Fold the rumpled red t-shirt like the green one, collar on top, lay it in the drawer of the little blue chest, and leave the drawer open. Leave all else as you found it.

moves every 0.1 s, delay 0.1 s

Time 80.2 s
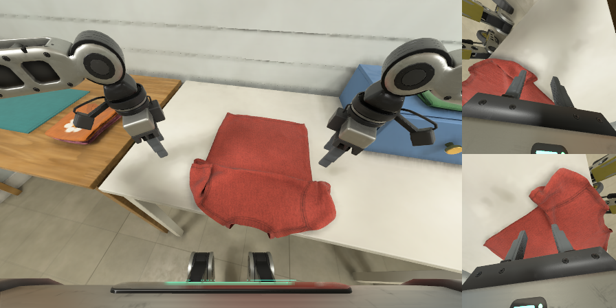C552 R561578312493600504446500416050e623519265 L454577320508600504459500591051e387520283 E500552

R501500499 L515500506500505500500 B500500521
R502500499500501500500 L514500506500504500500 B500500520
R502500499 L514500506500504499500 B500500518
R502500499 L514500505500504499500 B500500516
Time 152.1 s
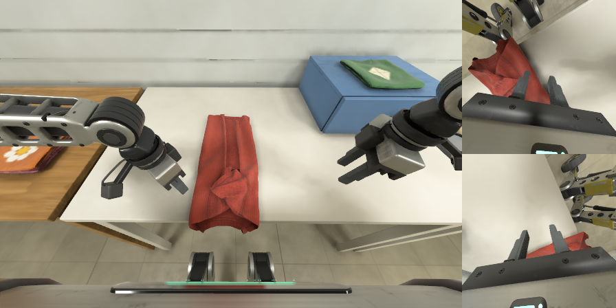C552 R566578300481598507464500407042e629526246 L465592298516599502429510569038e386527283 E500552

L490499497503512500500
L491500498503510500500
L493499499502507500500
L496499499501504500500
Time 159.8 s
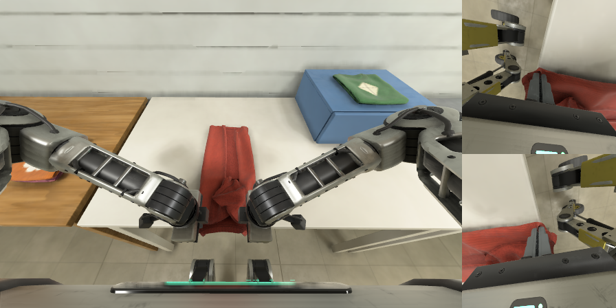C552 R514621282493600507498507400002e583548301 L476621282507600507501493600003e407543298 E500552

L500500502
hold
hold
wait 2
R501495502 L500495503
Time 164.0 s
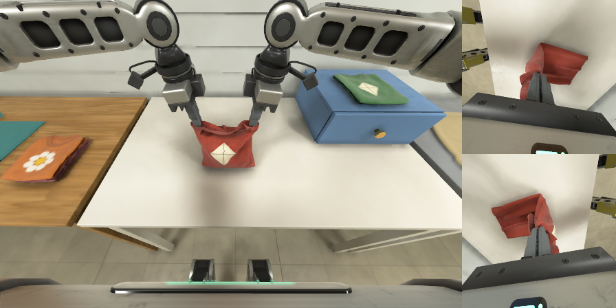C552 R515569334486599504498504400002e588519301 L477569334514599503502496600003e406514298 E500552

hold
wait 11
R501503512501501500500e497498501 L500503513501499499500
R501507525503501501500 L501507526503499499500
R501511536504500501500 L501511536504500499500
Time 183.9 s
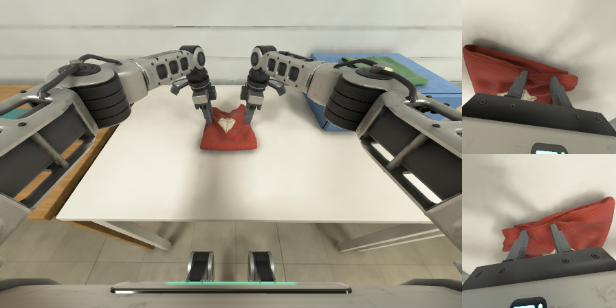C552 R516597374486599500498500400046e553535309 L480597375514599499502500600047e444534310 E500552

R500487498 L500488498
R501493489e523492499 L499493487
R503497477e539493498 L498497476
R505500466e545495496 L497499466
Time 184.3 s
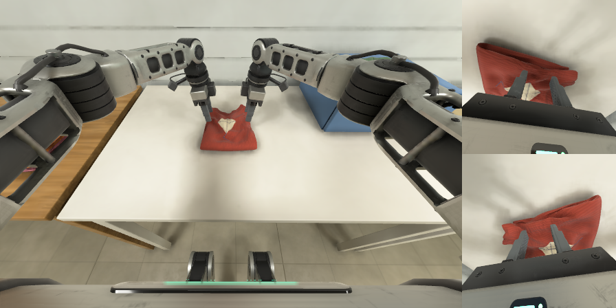C552 R516593371486599500498500400046e558533309 L479593371514599499502500600047e439531310 E500552

R505501458 L497500458
R505499455500500500500 L497499455
R505500458 L497500457
R504503470 L498503468e478496492
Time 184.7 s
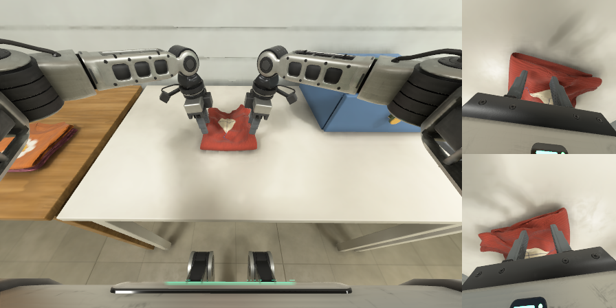C552 R519593353486599501498501400046e578530306 L478593354514599500502500600047e420528306 E500552

R502508486 L499509485e492500497
R500513497 L501514497e500503500
R500517500 L501518500e502508500
R500517500 L500516500
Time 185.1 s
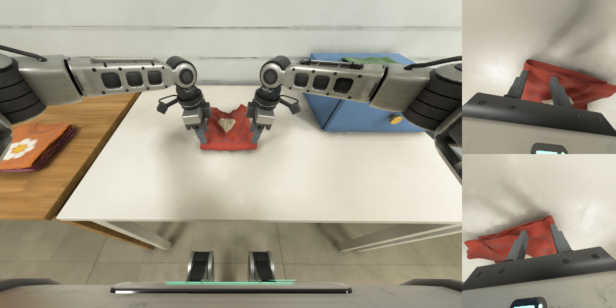C552 R519596348486599501498500400046e584531303 L477597348514599500502500600047e414527304 E500552

R500516500e497504501 L500515500
R499512500 L500511500
L500506500
L500502500
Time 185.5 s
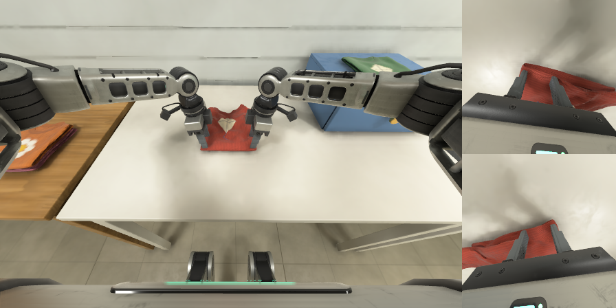C552 R519602348486599500498500400046e583534304 L477602348514599499502500600047e415531304 E500552

hold
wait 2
R500498500 L500498500
R500493500 L500493500
R500491500 L500491501
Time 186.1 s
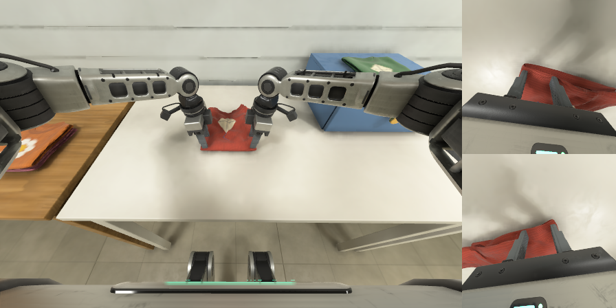C552 R519601347486599500498500400046e583534304 L477601348514599499502501600047e415531304 E500552

hold
L500498500
hold
hold
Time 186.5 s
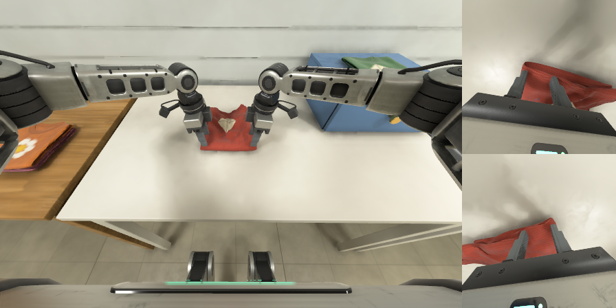C552 R519599347486599500498500400046e583533304 L477599348514599499502500600047e415530304 E500552

R500492500 L500492500
R500484500 L500485500
R500482501 L500483500
R500487500500500500497 L501487500500500499497
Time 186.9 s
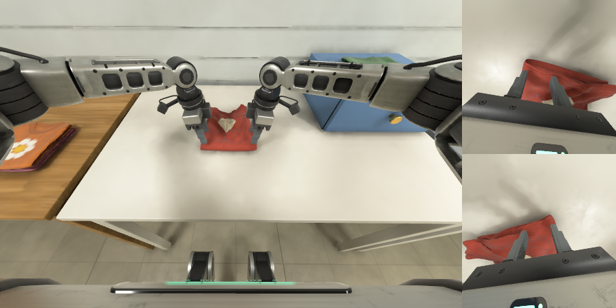C552 R519595347486599500498500400046e583531304 L477595348514599500502500600047e415528304 E500552

R495492500500500503500 L505493499500500497500
R490497498500500505497 L509497499500500495495
R486500497500500508500 L514499498500500492500
R483500497500500509497 L516500497500500491497
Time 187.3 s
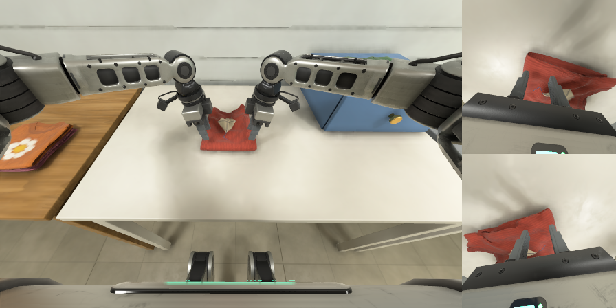C552 R516592347481598501498500400040e584530303 L480592348519598500502500600040e414527304 E500552

R481500497500500510500 L518500497500500490500e498505499
R481500497500500510497 L518499497500500490497e498503499
R484499497500500509500 L515500497500500492500e500505500
R488500497500500507500 L511500498500500494500
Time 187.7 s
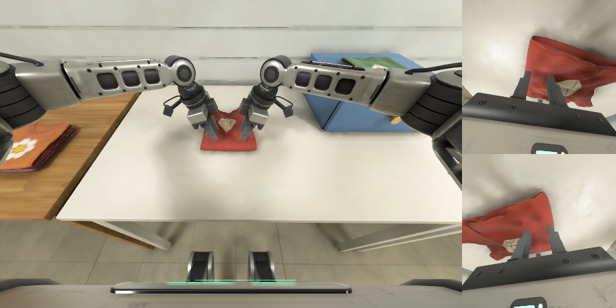C552 R508592346467594501498500400034e584534303 L488592346533594499502500600034e413529303 E500552

R493504499 L506505499500500496500
R498512500 L502511499
R500516500 L500516500
R500517500 L500517500
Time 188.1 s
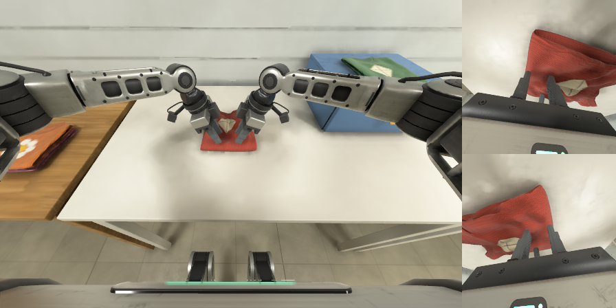C552 R506596345463593501498500400034e584537302 L490596346538593499502500600034e413533303 E500552

R500516500 L501516500
R500514500 L500513500
L500508500
R500503500
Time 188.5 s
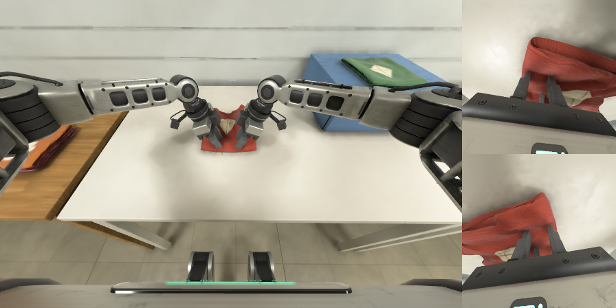C552 R506602345463593501498500400034e584540302 L490602346538593499502500600034e413537303 E500552

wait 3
R501499500 L499499500
R503494500 L497494500
R505488500e506491499 L495488500
R508482500e509488498 L493482500
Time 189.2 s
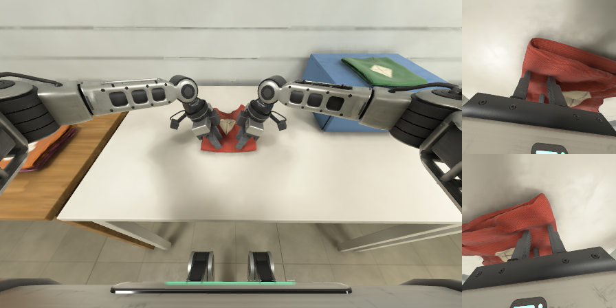C552 R506601345463593501498500400034e584540302 L490601346537593499502500600034e413536303 E500552

R509478500e510488497 L491479500
R510477500e509490497 L490477501
R509478500e507489498 L490478500
R508481500 L492481500
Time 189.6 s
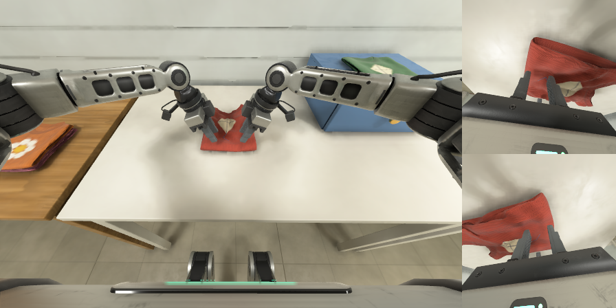C552 R510592345463593501498500400034e588535301 L486592346537593500502500600034e409532301 E500552

R506485500 L494485500
R504491500 L497491500e499493500
L499498500e501495501
hold
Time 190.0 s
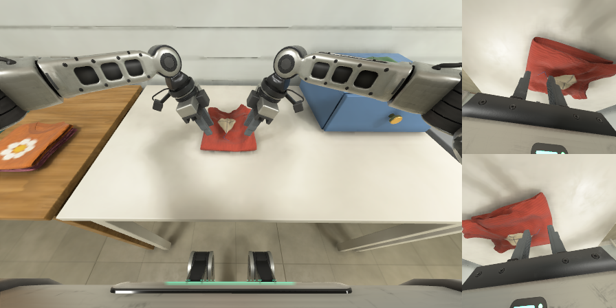C552 R513585345463593501498500400034e590532300 L483585346538593499502500600034e407529300 E500552

hold
R507499498500503501503 L495499497500498500503
R516496496501506501504 L490498493499495501505
R523494495501509502500 L486496491499493502500
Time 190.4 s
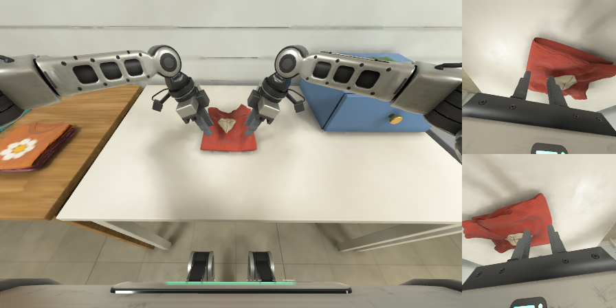C552 R514585345462593502496500400037e592532299 L482585345538593500501500600034e406528300 E500552

R527493494501511502500 L484496490499491502503
R531492493501512502500 L482496488499490502500
R533491492501513503504 L480496486499489502503
R536491492501514503500e531495470 L478495485499489502500
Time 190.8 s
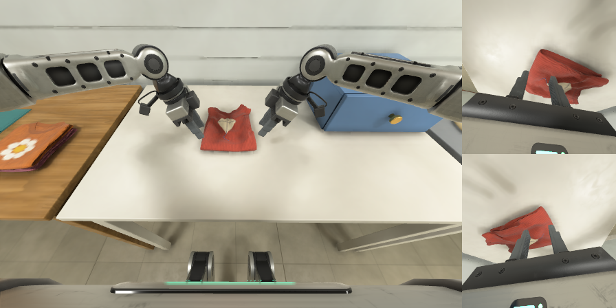C552 R526582342461591509481502402038e603531291 L476584341535594503488501599042e400526295 E500552

R539491492501515503500e529494468 L476495484499488503500
R540490492501516503500e529496464 L476494484499487503500
R541490491501516503504e526496463 L475495483498487503505
R542490492501516503500 L475494483498487503500
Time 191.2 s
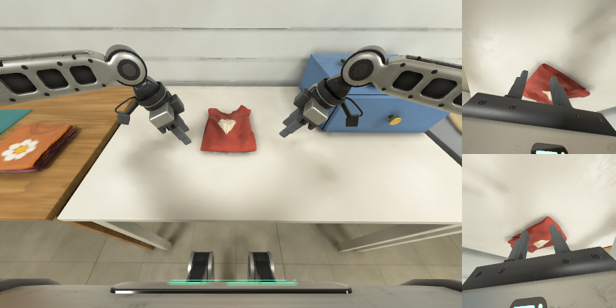C552 R542579339460589520459502409042e616529277 L465582334530595508470501595045e391524287 E500552

R543491492501516503500 L475494483499487503500
R542492493501516503500 L475495483499488503500
R541492494502515503504 L476494484498488503505
R540494495502515503500 L477494485498488503500
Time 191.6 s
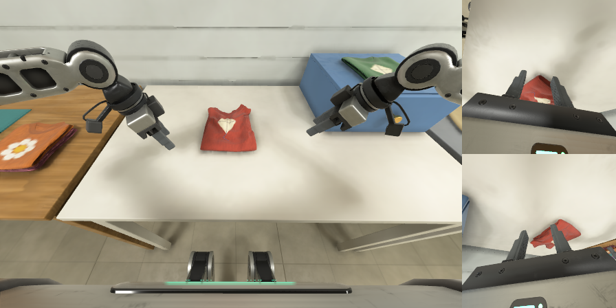C552 R561574335462587532438501422046e625528260 L454579327524596512452501588050e383522278 E500552

R538496496501514503500 L479495486499489502500
R537498500502513502500 L481496487499490502503
R536500503504512502500 L483497488499491502505
R537501505505512502500 L486497490499493502500
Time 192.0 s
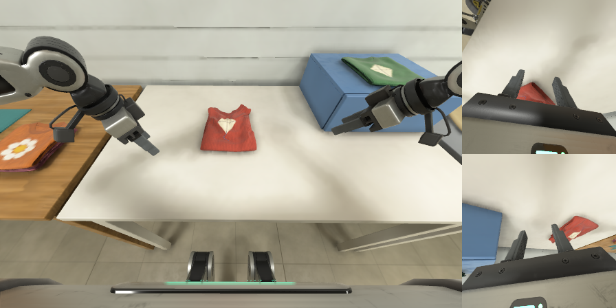C552 R578572334466584542422500437050e629528246 L445577321519597514437501578058e378522269 E500552

R538501505505512501503 L489497492499494502500
R539502506505512501500 L493498496
R540503506505513502500 L498500499500499500500
R540503506505513502500
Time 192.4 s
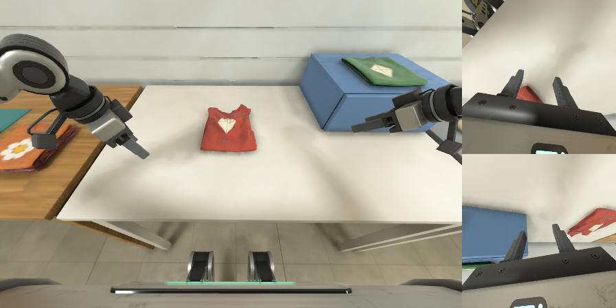C552 R594572336473580554412503452053e630527237 L440576317515598514431500572060e375523264 E500552

R540503506505513502500
R539502507506512502500 L500500500
R538502506505512501500
R537502506505512501500
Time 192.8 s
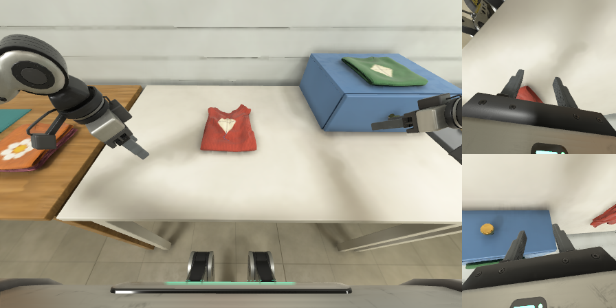C552 R612574338482574565405502470053e629526231 L440576317515598514431500572060e375523264 E500552

R536502506505511502500
R534503505504511502500
R532503505504510501503
R529502505504509501500
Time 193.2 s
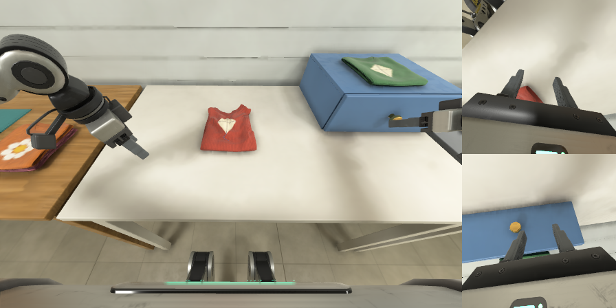C552 R627575341492569572401501487053e629526230 L440576317515598514431500572060e375523264 E500552

R525501504503508501500
R521501504503507501500
R518501503503506501500
R510501501
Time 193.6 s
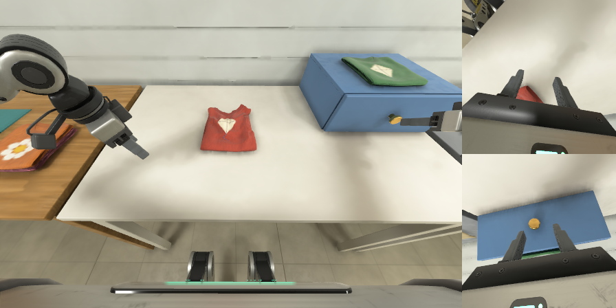C552 R639575343500565576400500499056e629526231 L440576317515598514431500572060e375523264 E500552

hold
R500500500
hold
R500501501
R500503506
R500507511500500500497
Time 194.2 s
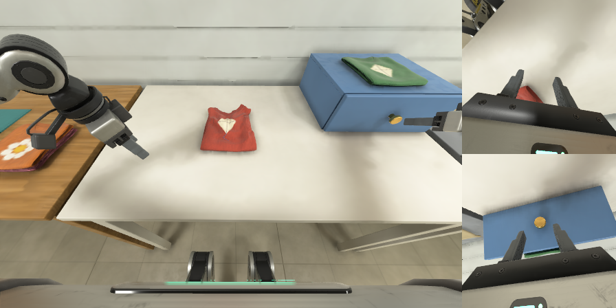C552 R641576343501564577400500502056e629526231 L440576317515598514431500572060e375523264 E500552

R500511515
R500512518
R500512519
R500512517
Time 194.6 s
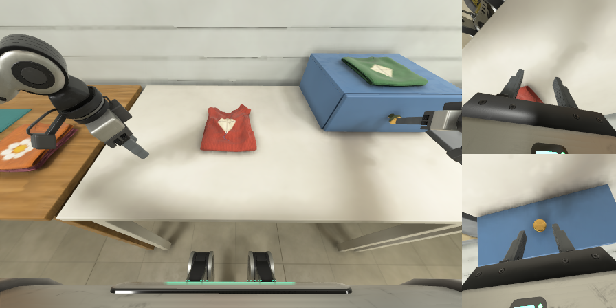C552 R641580349501564577400500502053e629528238 L440576317515598514431500572060e375523264 E500552

R500510514
R500507511500500499496
R501506509
R501505508
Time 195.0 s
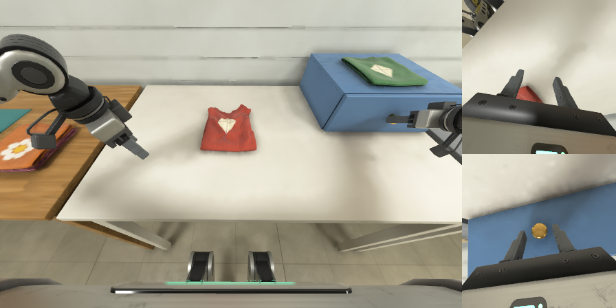C552 R641584356501564577400500502050e629530245 L440576317515598514431500572060e375523264 E500552

R500505507
R500504506
hold
hold
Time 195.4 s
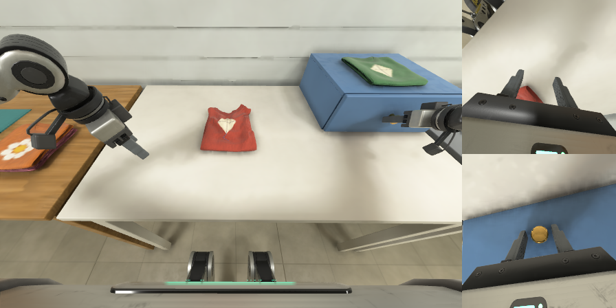C552 R642586359502564577400500502049e628531248 L440576317515598514431500572060e375523264 E500552

hold
R500500500500500500475
hold
hold
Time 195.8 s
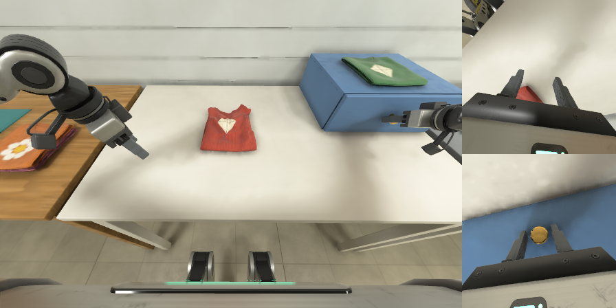C552 R641586359502564577400500502033e628531248 L440576317515598514431500572060e375523264 E500552

hold
R501499500500500500490
R501499500500500500490
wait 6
R501499498
R501499497
R501499494
R501500491
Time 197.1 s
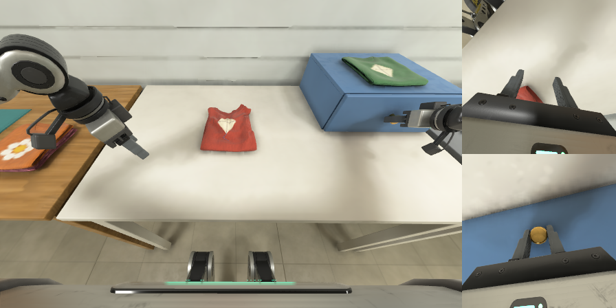C552 R641586359501564577400500502031e628531248 L440576317515598514431500572060e375523264 E500552

R501500486
R501500481
R501500478
R501500475
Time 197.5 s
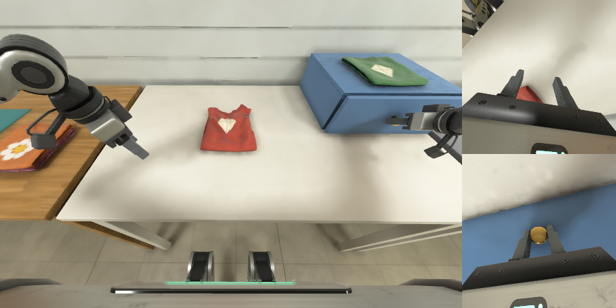C552 R641586355501564577400500502031e629531244 L440576317515598514431500572060e375523264 E500552

R501500473
R501500472
R501500472
R501500471
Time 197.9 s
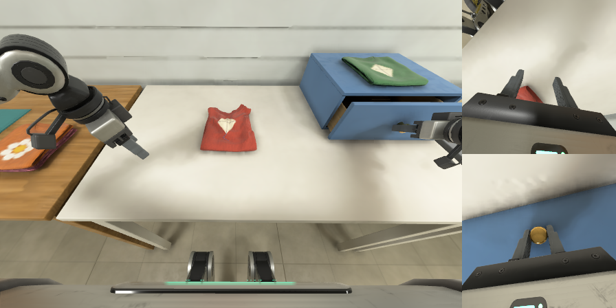C552 R641586346502563577400500502031e629528236 L440576317515598514431500572060e375523264 E500552

R501500471
R501500472
R501500474
R501500477
